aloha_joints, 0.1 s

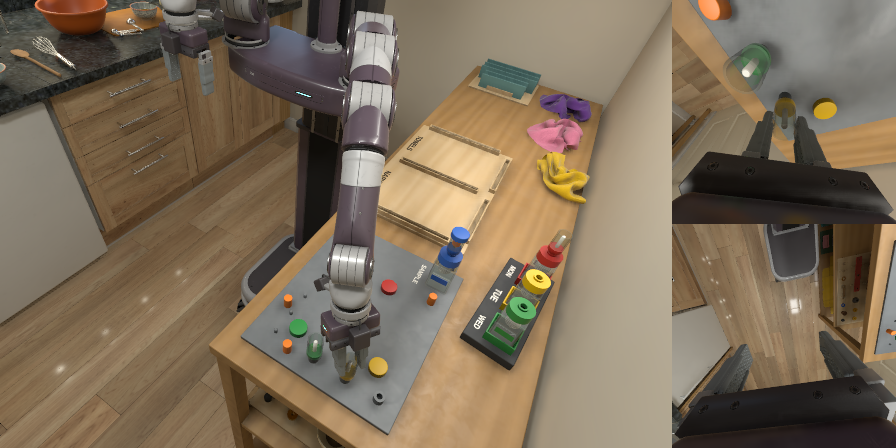R joints -13 -5 25 121 0 39 13, 326 -127 1196, 0 0 -100, 0 100 0, 94. L joints 27 84 2 44 -13 36 37, 584 489 937, 16 23 -96, -82 57 0, 31. Torso joints 890. Base. Camera 940 590 1641, -65 -31 -69, -52 85 10
[0.472, 1.472, 0.043, 0.762, -0.224, 0.625, 0.653, 0.33, -0.226, -0.084, 0.434, 2.110, 0.000, 0.682, 0.226, 1.00, 0.890, 0.000, 0.000, 0.000]

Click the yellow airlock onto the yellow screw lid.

[0.473, 1.471, 0.044, 0.764, -0.224, 0.623, 0.653, 0.19, -0.227, -0.084, 0.434, 2.110, 0.000, 0.682, 0.227, 1.00, 0.890, 0.000, 0.000, 0.000]
